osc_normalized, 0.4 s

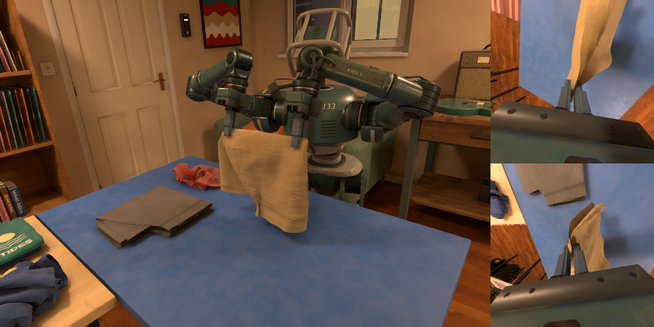R 483 -137 1057, 35 -4 -93, -93 10 -36, 8. L 512 82 1056, 36 -3 -93, -93 10 -36, 8. Base. Camera 1225 342 1311, -80 -47 -37, -48 87 -6

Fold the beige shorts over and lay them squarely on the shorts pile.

[0.041, 0.088, 0.218, -0.015, -0.133, 0.096, 0.87, -0.049, 0.093, 0.215, -0.013, -0.145, 0.089, 0.93, 0.000, 0.000, 0.000]
